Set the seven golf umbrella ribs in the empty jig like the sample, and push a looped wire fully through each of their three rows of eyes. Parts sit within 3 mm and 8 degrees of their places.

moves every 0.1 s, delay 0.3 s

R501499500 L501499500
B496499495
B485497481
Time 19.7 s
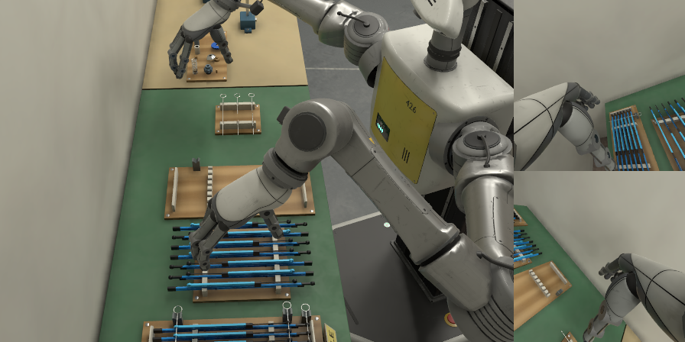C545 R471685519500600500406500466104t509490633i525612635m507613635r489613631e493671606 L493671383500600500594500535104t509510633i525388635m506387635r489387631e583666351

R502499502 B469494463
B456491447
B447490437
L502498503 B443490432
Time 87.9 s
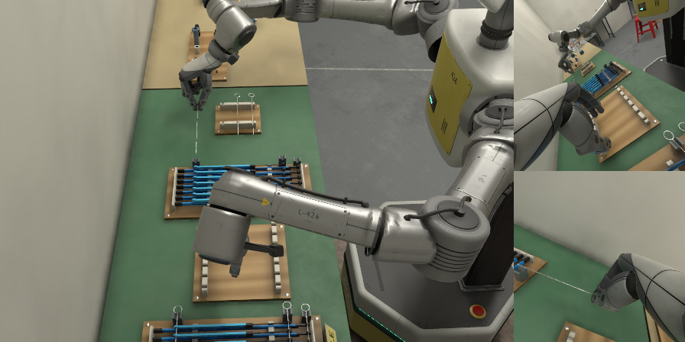C545 R462732540500598480400500504000t518545634i518554635m507547573r489544565e536703621 L491717408500600501499501400049t513482634i525416636m507416636r489456571e574669381

R501499501 L501499501
hold
R501499502
hold
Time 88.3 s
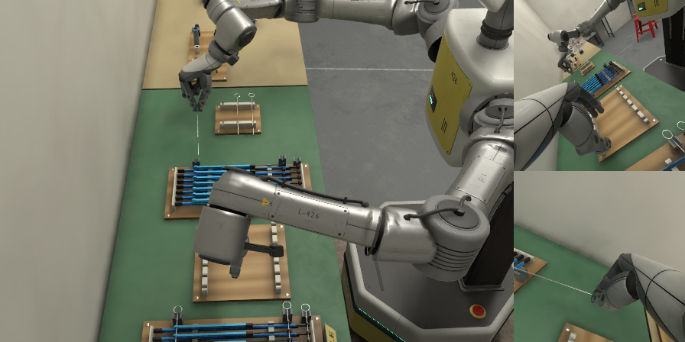C545 R462732540499598480400500504000t518545634i519554635m507547573r489544565e536703621 L491717408500600501499501400049t513482634i525416636m507416636r489456571e574669382

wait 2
R501507501498502500500
R502514500497505500500
R502515500
R501511500
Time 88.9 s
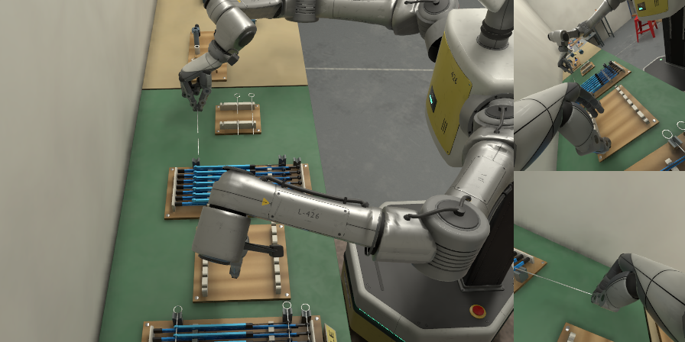C545 R462732540499598479400500504000t518545634i519554635m507547573r489544565e536703621 L491717408500600501499501400049t513482634i525416636m507416636r489456571e574669382

R501508500
R501506500
R501503498
R501502497
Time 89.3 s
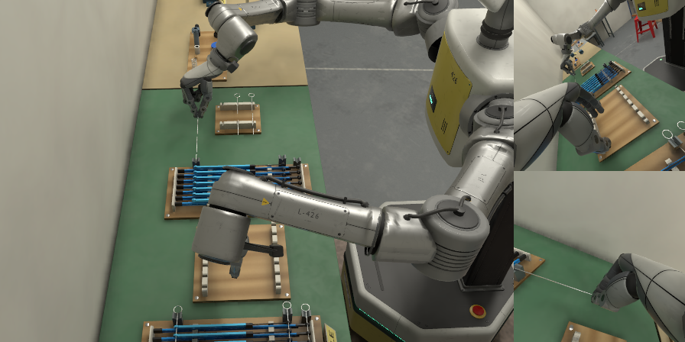C545 R462738540498597477400500508000t518545634i519554635m507547573r489544565e537706621 L491717408500600501499501400049t513482634i525416636m507416636r489456571e574669382

R501500494
R501499491
R502499487e495504488
R502499484e494505484 Le497498503
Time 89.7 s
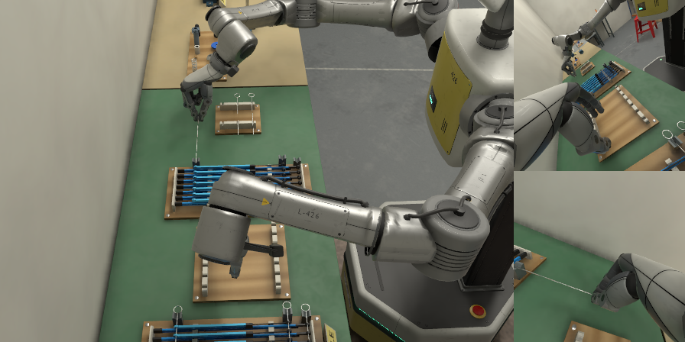C545 R462740539498597477400500508000t518545634i519554635m507547573r489544565e537707621 L491717408500600501499501400049t513482634i525416636m507416636r489456571e574669382

R502499481
R501499481
R502499481
R502499481
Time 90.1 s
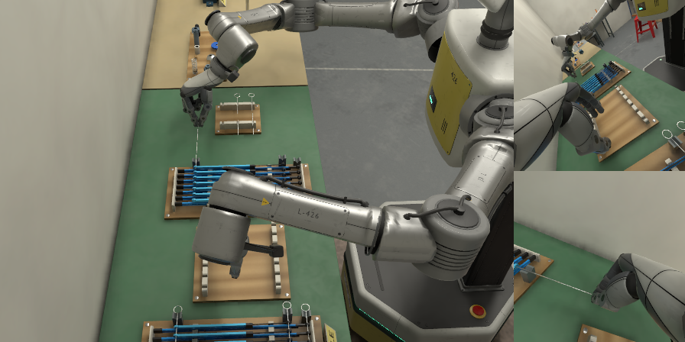C545 R462740533498597477400500508000t518545634i519554635m507547573r489544565e535708617 L491718408500600501499501400049t513482634i525416636m507416636r489456571e574668382

R502499481
R502499481
R502498481
R501499482
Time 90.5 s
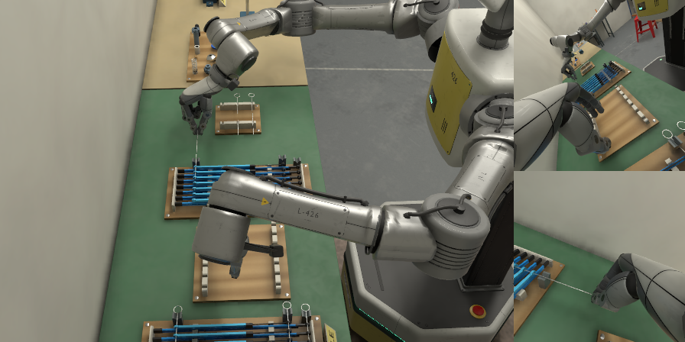C545 R463740525498597477400500508000t518545634i519554635m507547573r489544565e533708610 L491717408500600501499501400049t513482634i525416636m507416636r489456571e574668382

R502499481t502503499i500497499m500500501r500500501
R502499481
R502499481
R501499481
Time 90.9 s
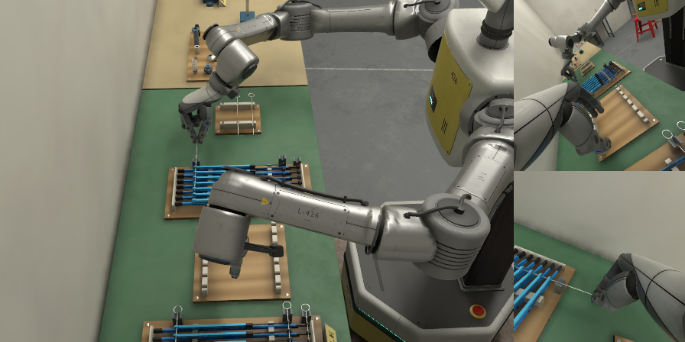C545 R463740517498597477400500509000t518545634i519554635m507547573r489544565e530707604 L491717408500600501499501400049t513482634i525416636m507416636r489456571e574668382

R502499481e496503479
R502498482
R502499487
R501498491
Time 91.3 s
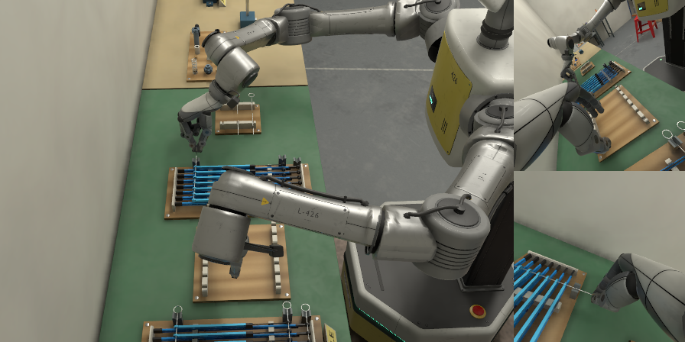C545 R463740509498597477400500508000t518544634i518554635m507547574r489544565e528706597 L491717408500600501499501400049t513482634i525416636m507416636r489456571e574668382

R501499496
Rt501502499i500498499
Rt500501500i500499500
Rt500499500i500501500
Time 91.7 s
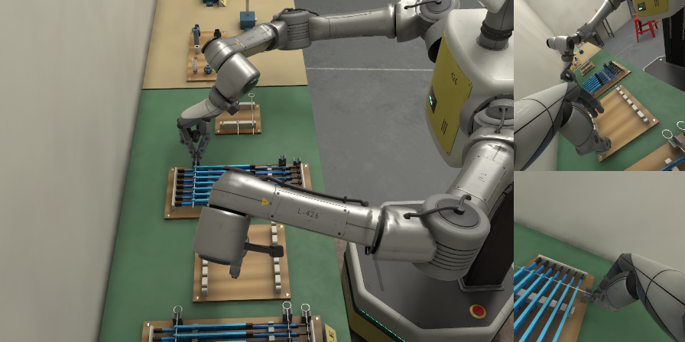C545 R463740503498597477400500508000t518544634i518554635m507547574r489544565e527706591 L491717408500600501499501400049t513482634i525416636m507416636r489456571e574668382

hold
Rt500499500i500501501
Rt500499500i500502501
Rt499497500i499504500m500500501r500500501
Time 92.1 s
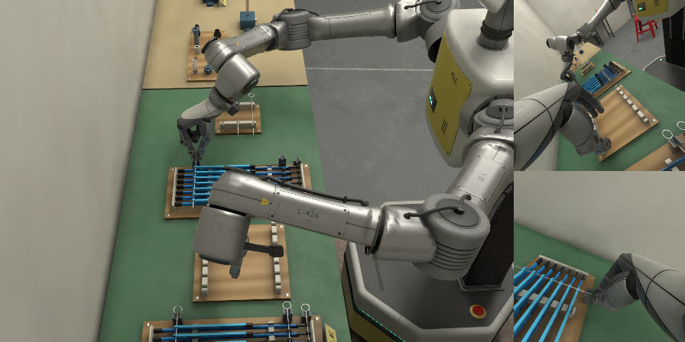C545 R463740503498597477400500508000t517543634i518554635m507547574r489544565e527706591 L491717408500600501499501400049t513482634i525416636m507416636r489456571e574668382

Rt499493500i499508500m500500503r500499503
Rt499493500i499509500m500500505r500499504
Rr500499504
Rt500499500
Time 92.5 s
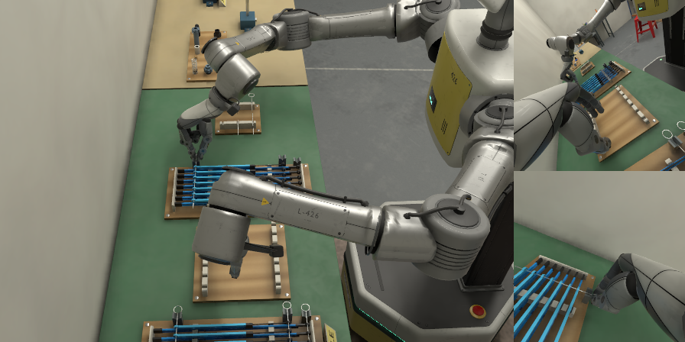C545 R463740503498597477400500508000t517541634i518556636m507547574r489544566e527706591 L491717408500600501499501400049t513482634i525416636m507416636r489456571e574668382

Rm500500501
Rm500500501r500500501
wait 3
R501498501
R500495501501498500500
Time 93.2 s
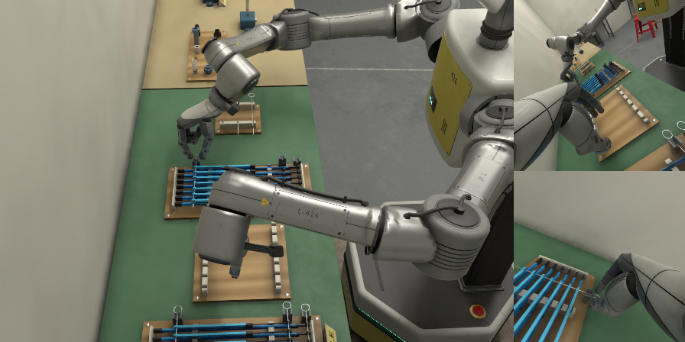C545 R463740503498597477400500508004t516536634i517565636m507547580r489543571e527706591 L491717408500600501499501400049t513482634i525416636m507416636r489456571e574668382

R499491501502495500500t500502500i500497500
R497490501501496502500t500501500i500498500
R495492501500498504500t501505499i501494498m500500499r500501499
R493496501t500501500i500498500m500500501r500501500
R493499501t500501500i500499500m500500501
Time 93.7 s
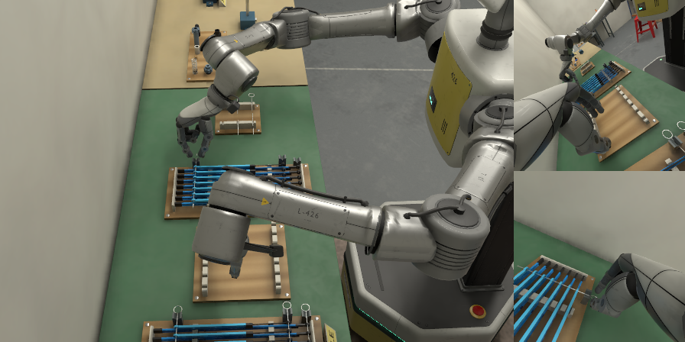C545 R463738503499598479400500504002t516537634i517564636m507547580r489543571e527705591 L491717408500600501499501400049t513482634i525416636m507416636r489456571e574668382

R499499501t500504499i500496499m500500498r500500499
R507497501t500500501i500501500m499500500r500499500
R512498501t500501500i500499500m499500500
R513500501i500503501m500500501
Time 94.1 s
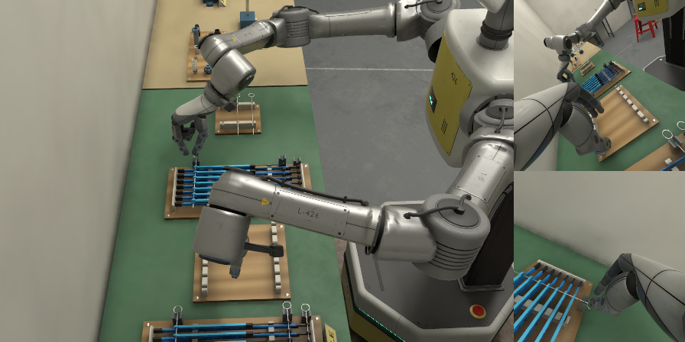C545 R460737503496598479400497504000t517539634i517561636m507547580r489544571e527704591 L491717408500600501499501400049t513482634i525416636m507416636r489456571e574668382

R508502501
R503502501i500501500
R500503500t500499500
R500502500
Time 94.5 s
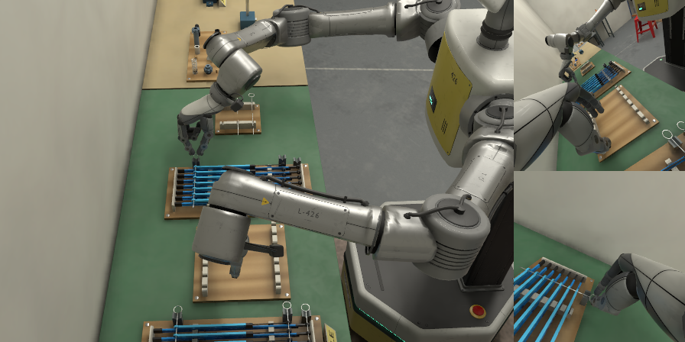C545 R464737503496598479400497504000t517541634i518560635m506547580r489543571e527704592 L491717408500600501499501400049t513482634i525416636m507416636r489456571e574668382

hold
hold
R501496501
R501492502
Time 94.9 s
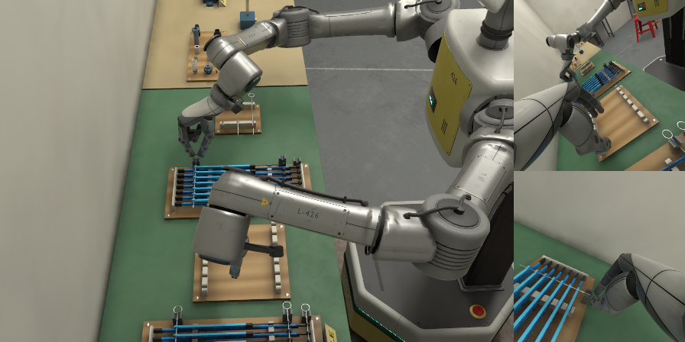C545 R464738503496598479400497504000t517540634i518561635m507547580r489543571e527705592 L491717408500600501499501400049t513482634i525416636m507416636r489456571e574668382

R501487504500500498500
R501485507500500497500t499498500i499503500
R505487519t499496500i499504500e502499512
R510491532500500499500
